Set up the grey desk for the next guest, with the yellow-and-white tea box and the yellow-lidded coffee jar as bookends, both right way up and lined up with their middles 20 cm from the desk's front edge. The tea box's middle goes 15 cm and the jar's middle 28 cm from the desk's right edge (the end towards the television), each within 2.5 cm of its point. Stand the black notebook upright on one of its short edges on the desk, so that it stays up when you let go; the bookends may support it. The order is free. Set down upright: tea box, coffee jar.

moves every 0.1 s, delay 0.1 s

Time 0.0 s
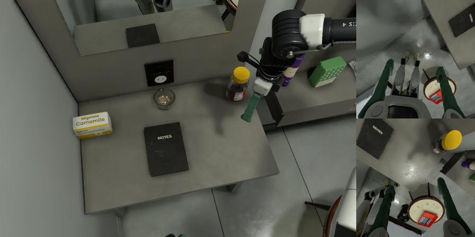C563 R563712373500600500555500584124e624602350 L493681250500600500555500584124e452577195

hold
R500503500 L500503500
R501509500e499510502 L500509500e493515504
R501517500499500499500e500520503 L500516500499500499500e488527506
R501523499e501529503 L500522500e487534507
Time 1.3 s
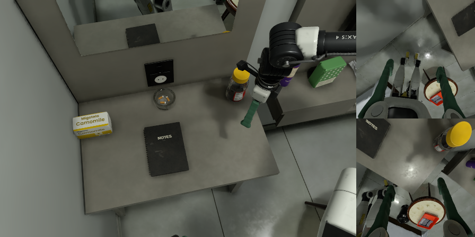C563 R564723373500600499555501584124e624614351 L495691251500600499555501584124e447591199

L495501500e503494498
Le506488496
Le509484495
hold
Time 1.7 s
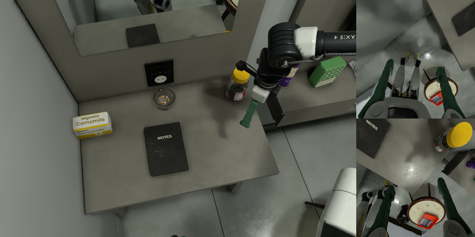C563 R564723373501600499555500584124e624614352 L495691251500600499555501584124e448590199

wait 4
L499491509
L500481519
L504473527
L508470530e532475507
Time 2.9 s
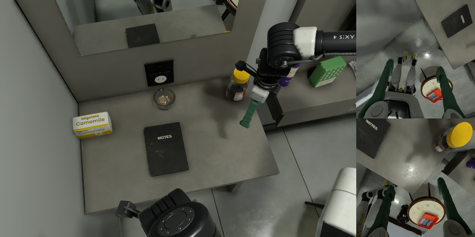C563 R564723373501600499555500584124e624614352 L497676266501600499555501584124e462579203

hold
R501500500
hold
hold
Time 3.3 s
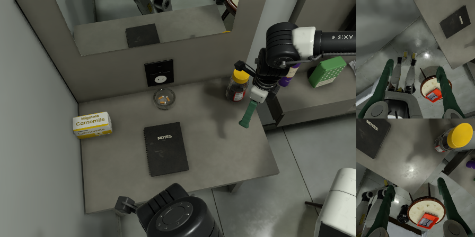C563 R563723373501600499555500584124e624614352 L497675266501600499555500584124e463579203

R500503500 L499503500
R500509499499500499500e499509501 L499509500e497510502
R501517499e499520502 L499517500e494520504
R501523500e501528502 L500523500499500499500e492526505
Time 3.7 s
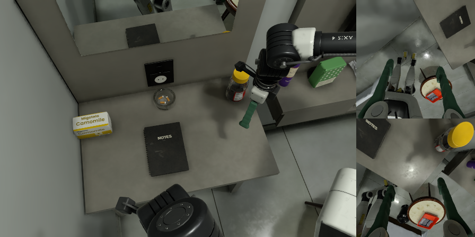C563 R563725372501600499555500584124e624615352 L497677267501600499555500584124e462580203

R500526501e502529502 L501525501e492527505
R500525500e501528502 L500525500e493527505
R500521500e502527501 L500521500e495524503
R499520500e502526501 L500520500e496523503
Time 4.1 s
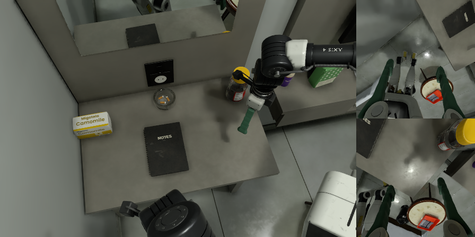C563 R564736372502600498555501584124e624627353 L497688267502600498555500584124e459592205

R500520500e502526501 L500520499e496523503
R500520500e502525501 L500520500e496523503
R500520500e502525501 L500520501e496523503
R500520500e502525501 L500520500e496523503
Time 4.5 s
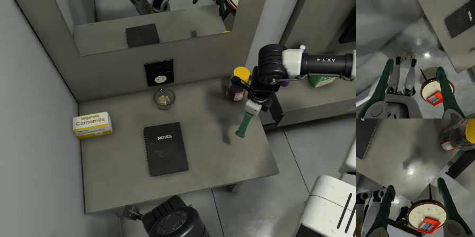C563 R563744372501600498555501584124e625639353 L497696266502600498555500584124e457602207

R499519501e502524500 L500519499500500501500e496522503
R499515501501500500500e502521500 L500515500e497520502
R500508500e503514499 L501508500e498514501
R500502500 L500502500e499506500
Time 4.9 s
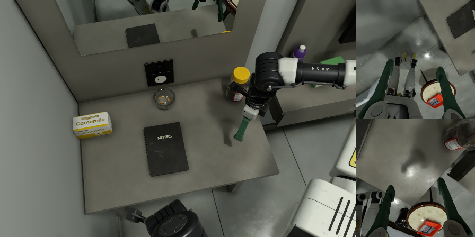C563 R563752373501600499555500584124e626649353 L497704267501600499555501584124e455612208

Le499501500
hold
hold
hold
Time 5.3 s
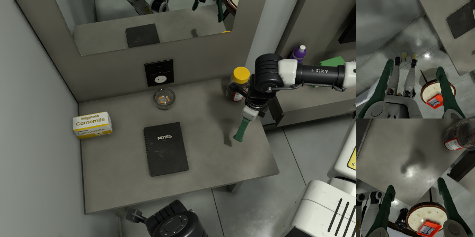C563 R563752373501600499555500584124e626650353 L497704266501600499555501584124e455613208

R499497499500498503500e507498496
R498492497501497506500e514490490
R497488496502495508500e515481486 L501500500501500500500
R496486496502493509500e516474483
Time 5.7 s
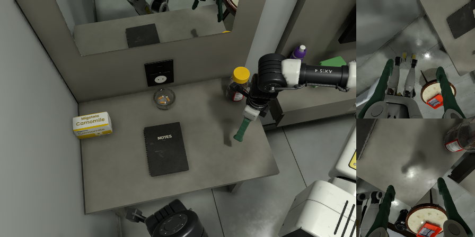C563 R563751372497600500553502585124e629648351 L497705267501600498555501584124e455613208

R495484495502492511500e517471479
R494483494502492513500e521473475
R493482494502491515500
R490482494502489516500
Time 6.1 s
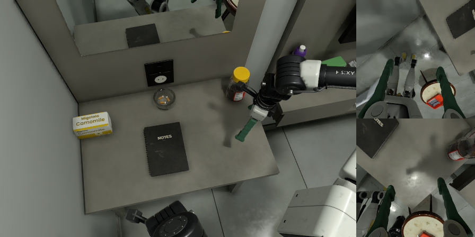C563 R560744370482598502542506590124e637637343 L497705267501600499555500584124e455613208

R489484493503489516500
R487488494503489516500
R485491494503489516500 L499500500
R484495495503489516500
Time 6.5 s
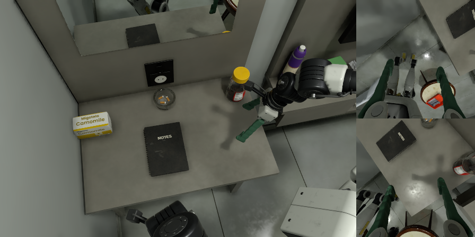C563 R556738367459591501525510596124e646632333 L497705267501600499555500584124e455613208

R482499494502490516500
R478506495502490515500
R473514495503489515500
R467524497503490515500
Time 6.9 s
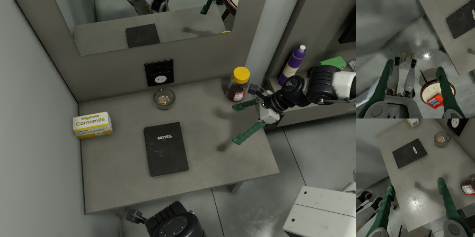C563 R548737365440580496507510599124e650637331 L497704266501600499555500584124e455613208

R462530498503491515500
R457529501502492512500
R452524504502494509500
R448517507501496507500
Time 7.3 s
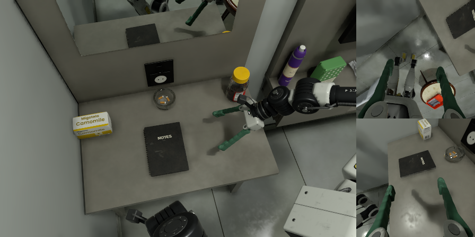C563 R532748364426566489491506599124e645652342 L497705267501600499555500584124e455613208

R447512508501497506500
R447508509501498504500
R446505510501498504500
R446503511501498503500
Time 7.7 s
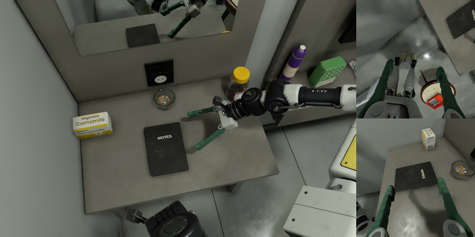C563 R509754367421559485484504599124e633670352 L497705267501600499555500584124e455613208

R446502511501499502500
R446500511501500502500e460529512
R446499511501499502500
R446498512
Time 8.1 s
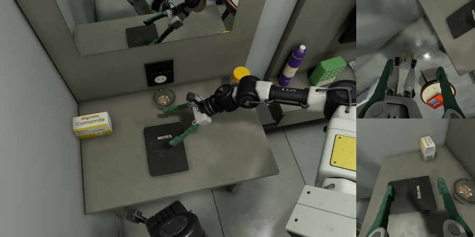C563 R486755372419556484482502598124e616686358 L497705267501600499555500584124e455613208

R447498512501500501500
R447497512
R447496512
R447495513501500500500e444504501
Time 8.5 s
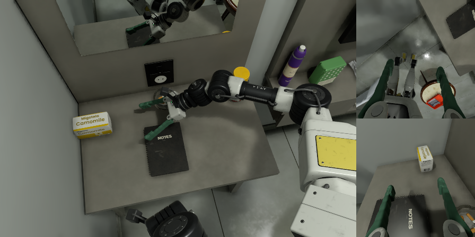C563 R463754377418555483480501598124e595695361 L497705267501600499555500584124e455613208

R448495513e442499499
R453495512e448498495
R460496509500501500500e454497494
R471497508e465496494
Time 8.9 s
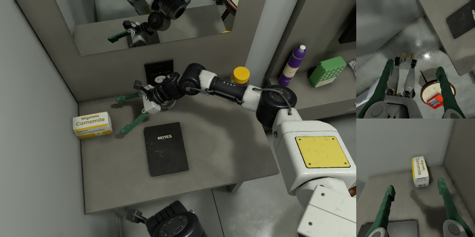C563 R441752382418554482479501598124e570696361 L497705267501600499555500584124e455613208

R480497506e475496495
R489498504e487497497
hold
R500501500
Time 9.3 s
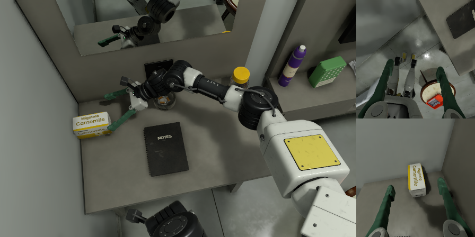C563 R431751385418554482479501598124e558694358 L497705267501600499555500584124e455614208

hold
hold
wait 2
R501501501
hold
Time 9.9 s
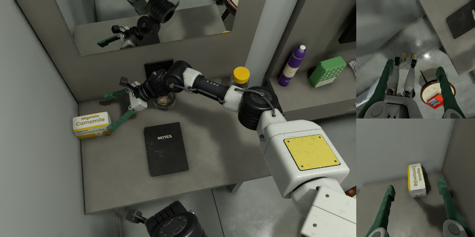C563 R431751385418554483480501598124e558694359 L497705267501600499555500584124e455614208

hold
hold
R494507499500500500475
R487516498
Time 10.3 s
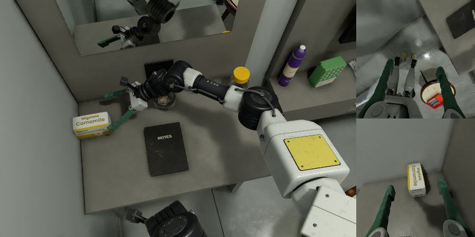C563 R431751385418554483480501598124e558694359 L497705267501600499555500584124e455614208

R479526495500501500500
R475531495
R476530495
R480524496
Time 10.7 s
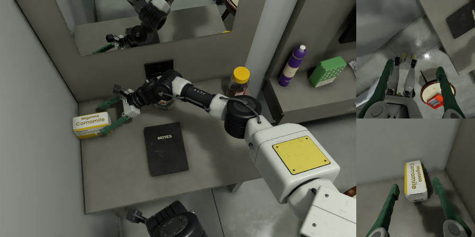C563 R422763383418554483480501598099e547698353 L497705267501600499555500584124e455614208

R486517498
R491511498
R495505500501501500500
hold
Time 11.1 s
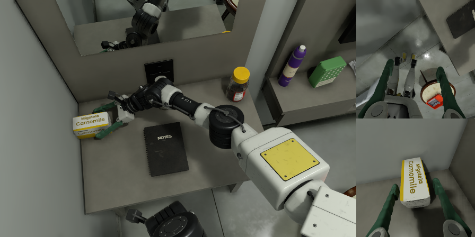C563 R416769382418554483480501598099e535700346 L497705267501600499555500584124e455614208

R500501500500501500500
hold
hold
R501500501500500500462
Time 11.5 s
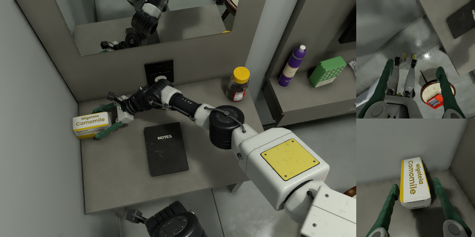C563 R416770382417554484482500598099e535701346 L497705267501600499555500584124e455614208

hold
hold
hold
hold
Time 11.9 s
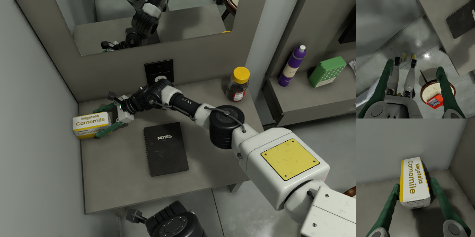C563 R416770382417554484482500598081e535701346 L497705267501600499555500584124e455614208

hold
hold
hold
R500500500500500500495
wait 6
R499499499
hold
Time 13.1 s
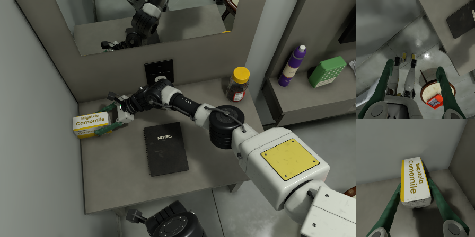C563 R416770382417554484482501598064e535701346 L497705267501600499555500584124e455614208

hold
hold
R506490501
R514482501
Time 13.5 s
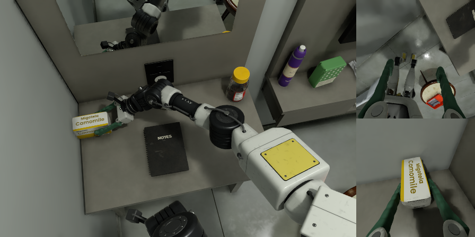C563 R416769382418554484481501598064e535701346 L497705267501600499555500584124e455614208

R530477503 L501500500
R543477504
R552482507
R553488506
